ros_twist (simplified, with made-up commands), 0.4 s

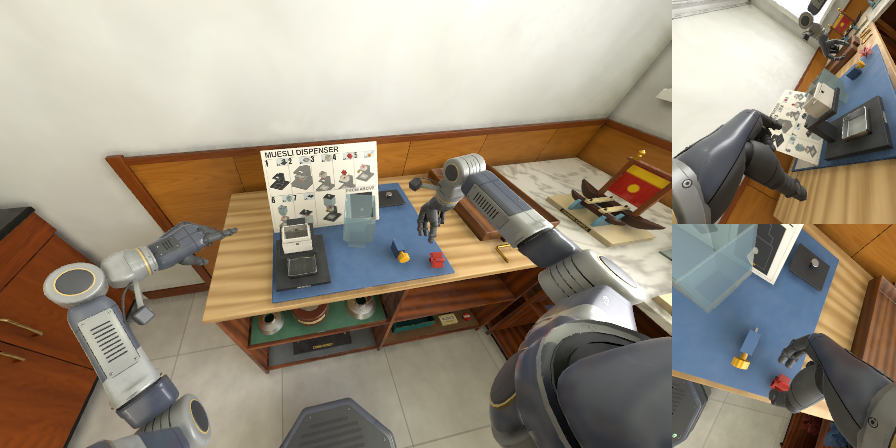R 519 -383 129, -46 10 -88, 87 -17 -47, 43, tips 15 18 125, 24 75 125, 6 76 125, -10 40 66, -21 39 59. L 518 210 211, 56 -33 -76, -31 77 -56, 69, tips 15 10 124, 15 -103 125, 6 -44 74, -10 -40 66, -21 -39 59. Base. Camera 113 -16 653, 69 -13 -71, -19 -98 0

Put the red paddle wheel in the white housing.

right_twist: {linear: {x: -0.012, y: -0.115, z: -0.082}, angular: {x: 0.01, y: 0.07, z: -0.03}}
right_gripper: {position: 0.043}
right_thumb: {thumb_x: 0.000, thumb_y: 0.000, thumb_z: 0.000}
right_index: {index_x: 0.000, index_y: 0.000, index_z: 0.000}
right_middle: {middle_x: 0.000, middle_y: 0.000, middle_z: 0.000}
right_ring: {ring_x: 0.000, ring_y: 0.000, ring_z: 0.000}
right_little: {little_x: 0.000, little_y: 0.000, little_z: 0.000}
left_twist: {linear: {x: 0.000, y: -0.001, z: 0.000}, angular: {x: 0.00, y: 0.00, z: 0.00}}
left_gripper: {position: 0.069}
left_thumb: {thumb_x: 0.000, thumb_y: 0.000, thumb_z: 0.000}
left_index: {index_x: 0.000, index_y: 0.000, index_z: 0.000}
left_middle: {middle_x: 0.000, middle_y: 0.000, middle_z: 0.000}
left_ring: {ring_x: 0.000, ring_y: 0.000, ring_z: 0.000}
left_little: {little_x: 0.000, little_y: 0.000, little_z: 0.000}
cmd_vel: {linear: {x: 0.000, y: 0.000}, angular: {z: 0.000}}
